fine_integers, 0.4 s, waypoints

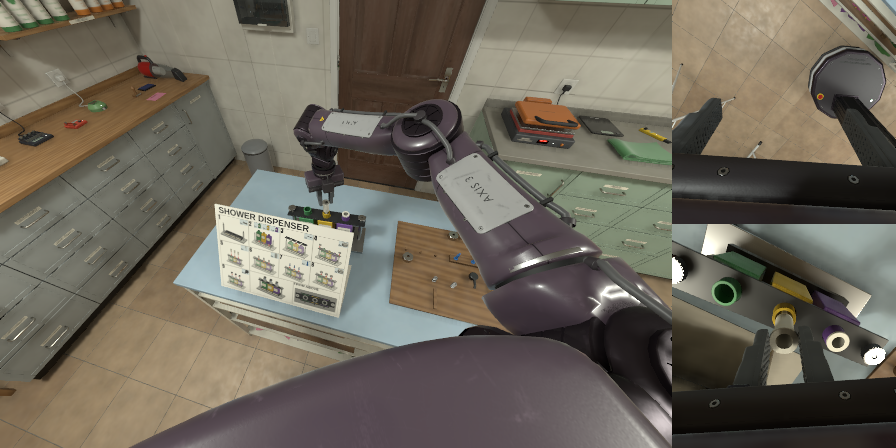R 641 -145 203, 0 0 -100, 2 -100 0, 25. L 326 485 457, 0 0 -100, 0 -100 0, 110. Base. Head -17 52. Camera 128 -20 751, 59 -19 -79, -30 -95 0
64084,-14545,20331,31385,351,13,2543,32587,48459,45710,31396,-5,-32,11000,0,0,0,-3040,9060

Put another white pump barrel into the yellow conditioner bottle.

64116,-14550,19882,31388,357,23,46,32567,48438,45718,31409,-7,-23,11000,6,5,3,-3013,9058
